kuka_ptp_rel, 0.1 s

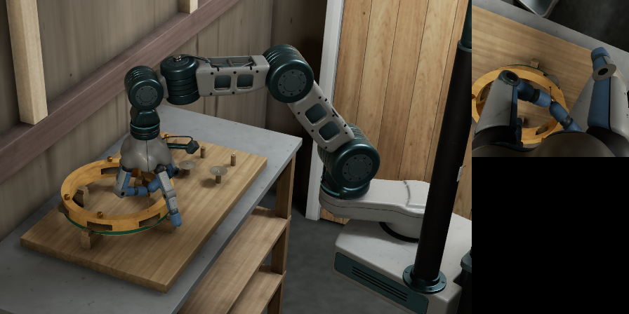R joints -34 -20 29 69 -1 82 -26, 457 457 982, -1 -1 -100, 16 99 -1, 4, tips 0 -12 127, 102 0 153, 0 11 127, -102 0 153. Torso joints 530. Camera -557 1405 1928, 54 -66 -52, -76 -65 4

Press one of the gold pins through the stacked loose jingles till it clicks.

PTP_REL {A1 0.00, A2 0.02, A3 0.14, A4 -0.04, A5 0.03, A6 -0.10, A7 -0.04}
GRIP(1.2)
